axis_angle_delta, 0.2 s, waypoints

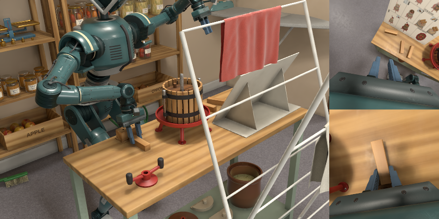R 359 -258 21, 22 -8 -97, -30 -95 0, 28. L 357 411 323, 43 0 -90, -1 -100 0, 23. Base. Camera 1204 -1293 768, -51 75 -42, 84 54 -5

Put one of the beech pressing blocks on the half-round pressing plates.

right position: 0.0 0.0 0.0; rotation: -0.58 0.80 0.18 0.1; gripper: 0.0
left position: 0.0 0.0 0.0
base: 0.0 0.0 0.0
